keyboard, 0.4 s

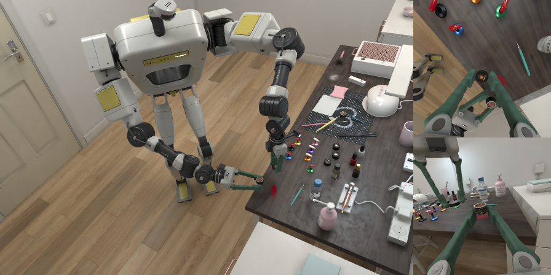R 90 1137 858, 95 0 -30, -30 0 -95, 30. L 171 1102 921, 0 100 1, 24 1 -97, 31. Camera 1927, -9 69 71, 99 12 0

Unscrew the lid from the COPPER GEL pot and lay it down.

R> x30 L> d1 f40 e22 x2
